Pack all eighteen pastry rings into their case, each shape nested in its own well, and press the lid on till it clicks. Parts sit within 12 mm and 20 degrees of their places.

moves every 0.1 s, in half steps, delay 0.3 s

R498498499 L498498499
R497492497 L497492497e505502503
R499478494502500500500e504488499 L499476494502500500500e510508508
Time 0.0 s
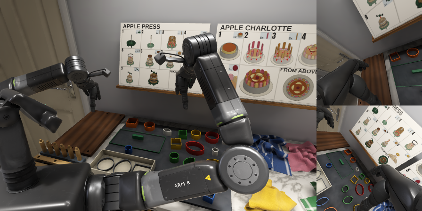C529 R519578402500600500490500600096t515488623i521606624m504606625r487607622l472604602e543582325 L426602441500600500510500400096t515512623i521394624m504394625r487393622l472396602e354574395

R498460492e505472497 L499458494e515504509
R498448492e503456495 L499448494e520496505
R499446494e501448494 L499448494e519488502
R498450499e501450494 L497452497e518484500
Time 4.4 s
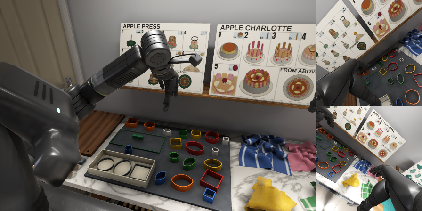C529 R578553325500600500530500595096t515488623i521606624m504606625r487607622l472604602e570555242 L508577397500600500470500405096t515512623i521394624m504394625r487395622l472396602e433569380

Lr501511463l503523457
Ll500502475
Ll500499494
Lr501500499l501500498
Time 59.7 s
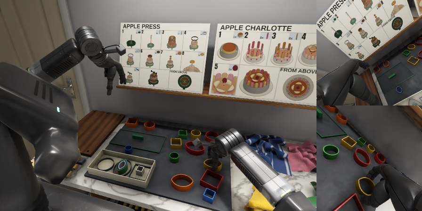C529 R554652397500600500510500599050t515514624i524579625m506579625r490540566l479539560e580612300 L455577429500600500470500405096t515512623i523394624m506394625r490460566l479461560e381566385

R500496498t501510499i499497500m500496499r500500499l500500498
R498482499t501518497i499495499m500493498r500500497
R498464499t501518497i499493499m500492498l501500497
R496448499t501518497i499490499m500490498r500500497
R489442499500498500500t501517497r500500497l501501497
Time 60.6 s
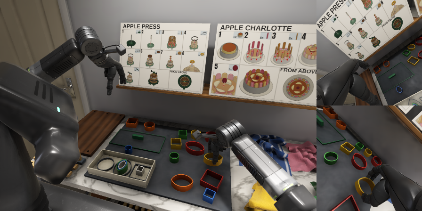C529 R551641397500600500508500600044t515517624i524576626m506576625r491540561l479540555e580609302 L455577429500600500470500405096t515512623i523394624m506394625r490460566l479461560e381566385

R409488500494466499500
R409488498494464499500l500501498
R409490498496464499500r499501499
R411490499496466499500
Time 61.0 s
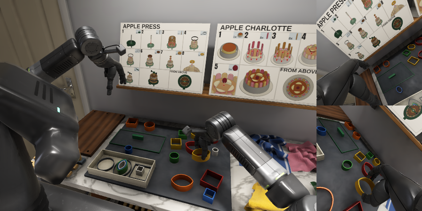C529 R535637397501600496485504599044t515517624i524576626m506576625r491541558l479540553e577608310 L455577429500600500470500405096t515512623i523394624m506394625r490460566l479461560e381567385

R411492499496464499500
R411494499496464499500r500501499l500501500e467494549
R411496497496466499500
R409496498495466497500
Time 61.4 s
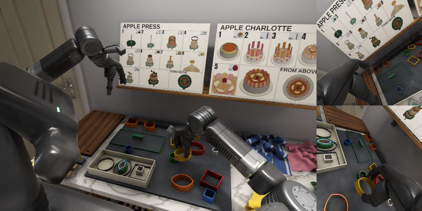C529 R516635397503600493460508591044t515517624i524576626m506576625r490542557l478541551e571608320 L455577429500600500470500405096t515512623i523394624m506394625r490460566l479461560e381566385

R411500497495464497500
R411500499497464497500
R411502497498466499500
R411504497498466499500
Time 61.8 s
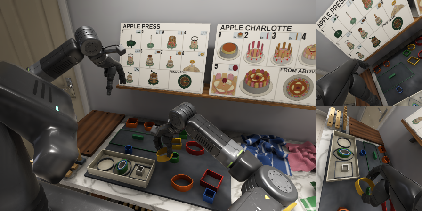C529 R498635397507599491438512577044t515517624i524576626m506576625r490542556l478542551e563607331 L455577429500600500470500405096t515512623i523394624m506394625r490460566l479461560e381566385

R413504497497464497500
R413506497497464497500
R411508497499466496500
R413508497499466496500
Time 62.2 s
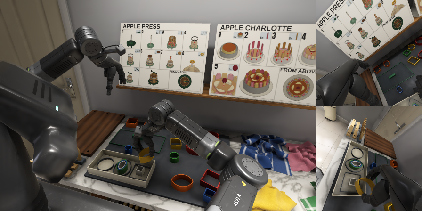C529 R479636397512599491420515559044t515517624i524576626m506576625r490542556l478542551e550607342 L455577429500600500470500405096t515512623i523394624m506394625r490460566l479461560e381566385

R425508496499470496500
R439508496499476496500e448492523
R460510497500484498500
R479510499500490500500
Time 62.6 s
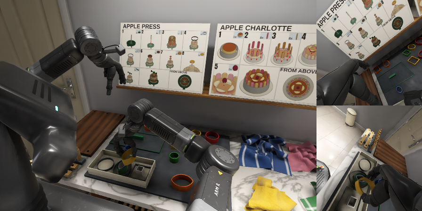C529 R461638397517598493409519537044t515517624i524576626m506576625r490542556l478542551e536607350 L454577430500600500470500405096t515512623i523394624m506394625r490460566l479461560e381566385

R493510498
R500508498
R501504498
hold
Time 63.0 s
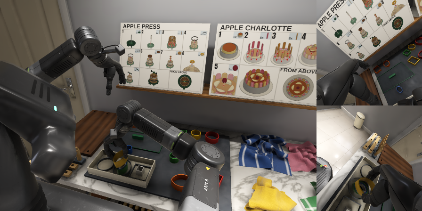C529 R455641397519598494406520529044t515517624i524576626m506576625r490542556l478542551e530607352 L455577429500600500470500405096t515512623i523394624m506394625r490460566l479461560e381566385

hold
hold
hold
hold
R503498497
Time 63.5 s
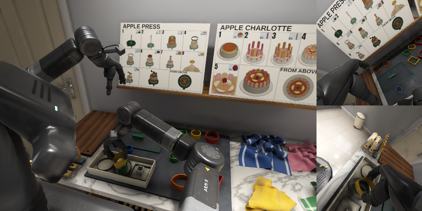C529 R455642397519598494406520529044t515517624i524576626m506576625r490542556l478542551e530607352 L454577429500600500470500405096t515512623i523394624m506394625r490460566l479461560e381566385

R505498497
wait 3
R501502496
R501506496498500500500
R503508495
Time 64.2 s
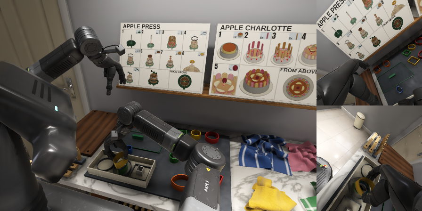C529 R456642397519598494406520529044t515517624i524576626m506576625r490542556l478542551e531607352 L455577429500600500470500405096t515512623i523394624m506394625r490460566l479461560e381566385

R501508496499500502500
R503506497
R505504497
R509502496501500504500
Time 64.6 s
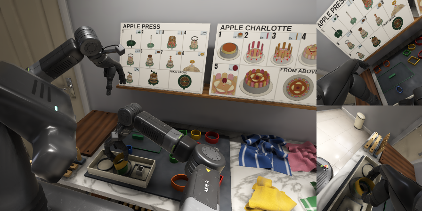C529 R456643397518598493406520529044t515517624i524576626m506576625r490542556l478542551e531608351 L454577430500600500470500405096t515512623i523394624m506394625r490460566l479461560e381566385

R511504493505500511500
R511506495507500521500
R511506495508500523500
R509508496508502523500
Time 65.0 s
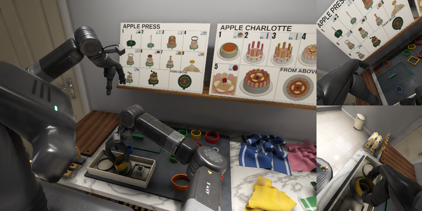C529 R457645396514599494406515529044t515517624i524576626m506576625r490542556l478542551e534611350 L454577430500600500470500405096t515512623i523394624m506394625r490460566l479461560e381566385

R505510497504500516500
R503510497
R500508498500500502500
R500510498t500517497i499491498m500491498r500501500
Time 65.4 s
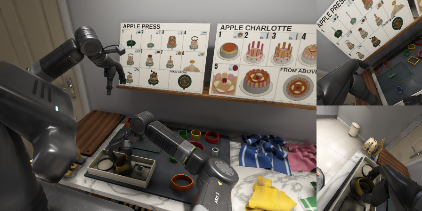C529 R458647396499600498405500530044t515517624i524576626m506576625r490542556l478542551e540618345 L455577429500600500470500405096t515512623i523394624m506394625r490460566l479461560e381566385

R499510496
R500510498
R500510498
R500508498
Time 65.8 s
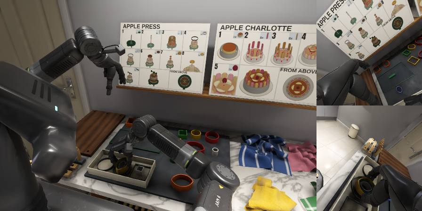C529 R458649396498600498405499530044t515517624i524576625m506576625r490543556l478542551e540619344 L454577430500600500470500405096t515512623i523394624m506394625r490460566l479461560e381566385

R501502498
hold
hold
R501500498t501514498i499493499m500493498
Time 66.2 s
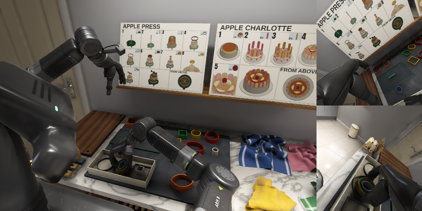C529 R458651396498600499405499530044t514517624i524576625m506576625r490543556l478542551e540621344 L455577429500600500470500405096t515512623i523394624m506394625r490460566l479461560e381566385

R501502498t500505500i500497500m500497500
Rt500499500i500501500m500501500
Rt500499500i500501500m500501500
Rt500498500i500502500m500502500
R501498498t500498500i500502500m500502500
R501486498t500496500i500504500m500504500
R501472498t500497500m500503500
R503460495r500500503l500500503
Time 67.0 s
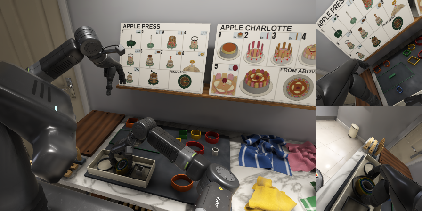C529 R458652396498600498405499530050t514514624i524578625m506579625r490543556l478542551e540621343 L455577430500600500470500405096t515512623i523394624m506394625r490460566l479461560e381566385

R509454494t501500500r500500504l501498505
R532458486500502500500r500499504l501497504
R556466476500504500500r500497504l500498504e548482478
R582474465500508500500r500498505l500499504e570488460
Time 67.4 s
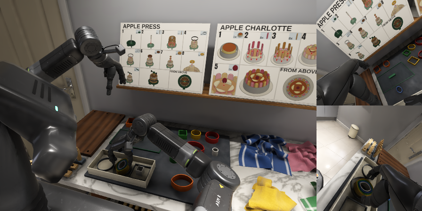C529 R458645396498600499405499530055t514511624i524581625m506582625r490543559l478541554e541617344 L455577429500600500470500405096t515512623i523394624m506394625r490460566l479461560e381566385

R597482460502508500500r500498503l500500503
R604488456500508498500r500500502
R604488456500508498500r500500502
R603492456500508500500
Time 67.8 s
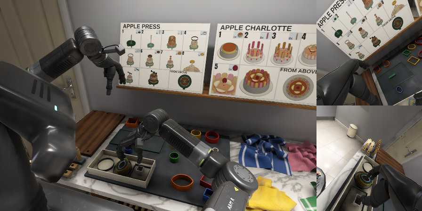C529 R474639390499600499406499534055t515512624i524581625m506582625r490540564l478539559e554615336 L455577429500600500470500405096t515512623i523394624m506394625r490460566l479461560e381567385

R603496456500508500500
R605498458500508498500
R603500458500508498500
R601502459500508498500e548482410
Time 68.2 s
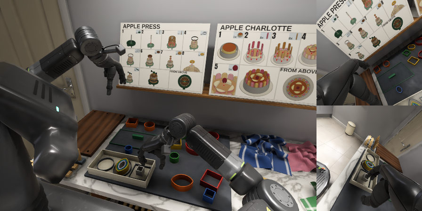C529 R496638380499600500408499540055t515512624i524581625m506582625r490540566l478539559e569615320 L455577429500600500470500405096t515512623i523394624m506394625r490460566l479461560e381566385

R603504456498510499500e545478405
R601506457498510500500
R601510457500508500500
R588512464500506498500
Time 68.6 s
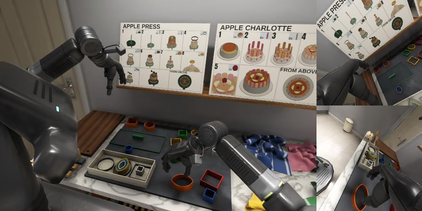C529 R518639372500600500411500546055t515512624i524581625m506582625r490540566l478539559e580612300 L455577429500600500470500405096t515512623i523394624m506394625r490460566l479461560e381566385

R575514469500506498500
R550518477
R528518487500502500500
R511516495
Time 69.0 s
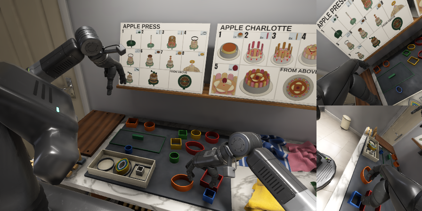C529 R538642364500600500414500551055t515512624i524581625m506582625r490540566l478539559e584608283 L455577429500600500470500405096t515512623i523394624m506394625r490460566l479461560e381566385

R503512497500502498500
R500506498
R498502499
hold
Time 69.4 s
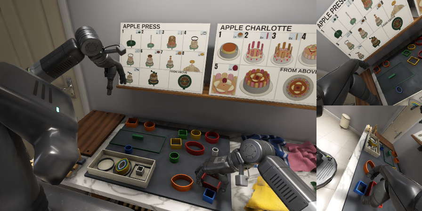C529 R542645362499600500414499552055t515512624i524581625m506582625r490540566l478539559e585608279 L455577429500600500470500405096t515512623i523394624m506394625r490460566l479461560e381566385

hold
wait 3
R494496499
hold
hold
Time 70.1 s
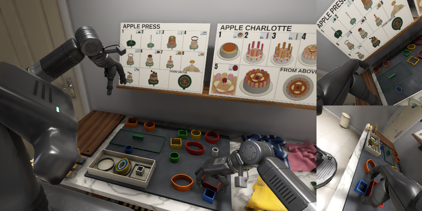C529 R542646362500600500415500552055t515512624i524581625m506582625r490540566l478539559e585608279 L455577429500600500470500405096t515512623i523394624m506394625r490460566l479461560e381566385

hold
R498502499t500505500i499495500m500495500
R497506497
R497508495t500505500i500495500m500495500
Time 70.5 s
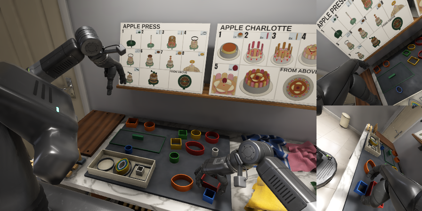C529 R542646362500600500415500552055t515512624i524581625m506582625r490540566l478539559e585608279 L455577429500600500470500405096t515512623i523394624m506394625r490460566l479461560e381566385

R497508495t500504500i500496500m500496500
R497508495i500498500m500498500
R497508495t501508499i500496499m500496499r500500498l501500499
R497512497t500501500i500499500m500499500r499500500l501500500
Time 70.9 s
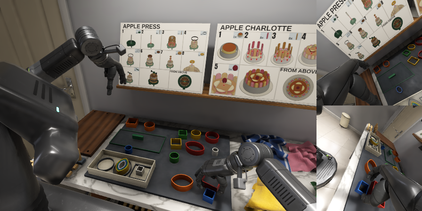C529 R542647362500600500415500552045t515517624i524576625m506576625r490540566l478539559e585608278 L455577429500600500470500405096t515512623i523394624m506394625r490460566l479461560e381566385

R498516499
R498512499i500501500r500500501l500500501
R498506499i500501500
hold
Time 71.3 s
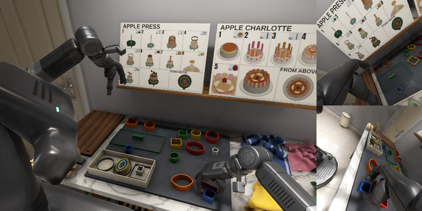C529 R541651361500600500415500552038t515520624i524573625m506574625r490540566l479539559e585609278 L455577429500600500470500405096t515512623i523394624m506394625r490460566l479461560e381566385

hold
hold
R498498499t500505500i500495500m500495500
R498500499
Rt500505500i500495500m500495500
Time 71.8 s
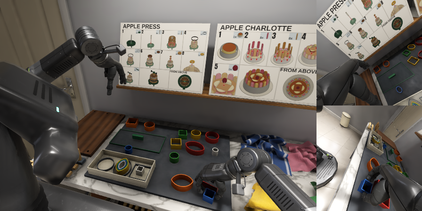C529 R541652361500600500415500552040t515519624i524574625m506574625r490540566l479539560e585609277 L455577429500600500470500405096t515512623i523394624m506394625r490460566l479461560e381566385

R498500499t500499500i500498500m501500500
Rt500506499i500498500m500497499r500500499l500500499
R498496499t501513497i499495499m500494498r500500497l500500497
R498482499t501518495i499493498m500492497l501500497
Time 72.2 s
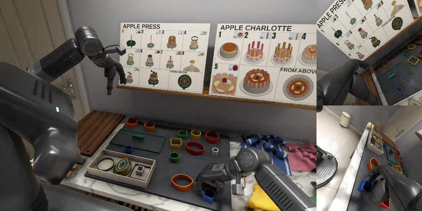C529 R541652361500600500415500552033t515522625i524570625m506570626r490540566l479539560e585609277 L455577429500600500470500405096t515512623i523394624m506394625r490460566l479461560e381566385

R498466499t501517496i499492498r500500497
R496450499i499491498m499491497r500500497l501501498
R488442503l501500498
R468444512500498498500r500500497l500500498
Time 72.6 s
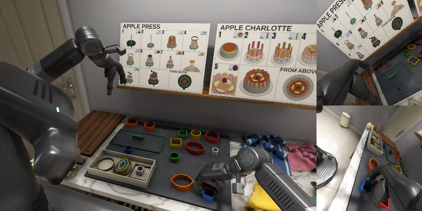C529 R541649361500600500415500552030t515524624i524570625m507570625r490540563l479539557e585608278 L455577429500600500470500405096t515512623i523394624m506394625r490460566l479461560e381566386

R447458519501494496500m500491497r500500497l500500498e494502553
R425472529502492493500e489510571
R410482537502492491500t502517496r500501497l500501498e481512589
R400488539502490491500
